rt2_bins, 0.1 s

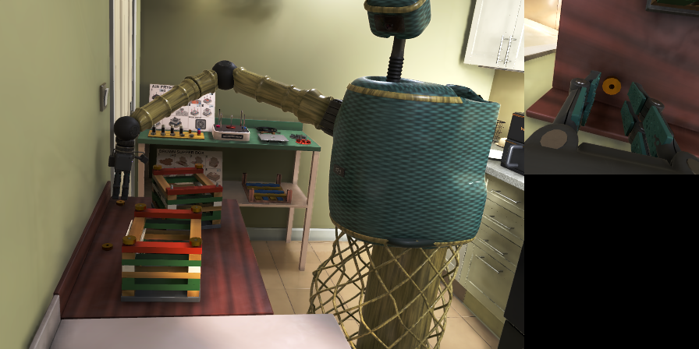R 800 -450 51, 9 -1 -100, 17 98 1, 42. Base. Camera 990 1165 626, -40 -87 -29, -92 39 9

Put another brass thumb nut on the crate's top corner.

0 128 128 123 128 128 128 159 128 128 128
